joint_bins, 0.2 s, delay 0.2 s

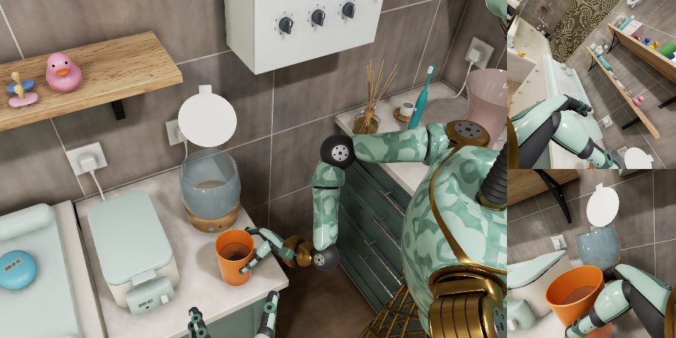R joints 88 -12 40 92 30 88 36, 460 13 84, 74 45 -50, 52 -86 0, 75, tips 12 -4 105, 17 86 105, 3 81 105. L joints 137 113 78 120 117 51 -100, 361 283 402, 41 -91 -3, -88 -40 26, 81, tips 13 10 103, 18 -89 104, 3 -89 105. Torso joints 771. Camera 264 493 872, 23 -67 -71, -95 -32 0

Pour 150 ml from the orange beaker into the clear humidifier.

134 130 130 133 130 128 127 177 128 128 128 128 128 128 128 127 128 128 128 128 128 128 128 128 255 128 128 128 128 128 128 128 128 128 128
